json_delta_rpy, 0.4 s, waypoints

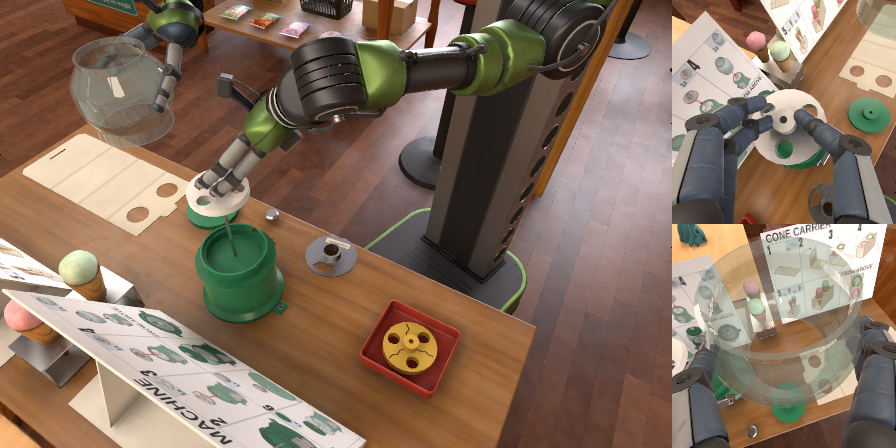R 671 -252 1107, 82 4 -57, 5 -100 0, 126, tips 0 -77 143, 12 77 145, -12 74 146. L 671 -34 1060, 66 -35 -67, -64 -72 -26, 22, tips 0 18 145, 12 -26 147, -12 -16 148. Base. Camera 873 438 1502, -45 -49 -75, -74 67 0

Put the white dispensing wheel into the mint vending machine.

{"right": {"position": {"x": -0.3, "y": 0.0, "z": 0.5}, "rotation": {"roll": 0.0, "pitch": -0.1, "yaw": 0.0}, "grip": 0.96, "thumb": {"thumb_x": 0.0, "thumb_y": 42.3, "thumb_z": 8.1}, "index": {"index_x": 0.0, "index_y": -48.6, "index_z": 6.9}, "middle": {"middle_x": 0.0, "middle_y": -39.1, "middle_z": 6.7}}, "left": {"position": {"x": -0.6, "y": 1.0, "z": -88.1}, "grip": 0.06, "thumb": {"thumb_x": 0.0, "thumb_y": -9.0, "thumb_z": -3.0}, "index": {"index_x": 0.0, "index_y": -0.2, "index_z": 0.1}, "middle": {"middle_x": 0.0, "middle_y": 11.3, "middle_z": -3.7}}}
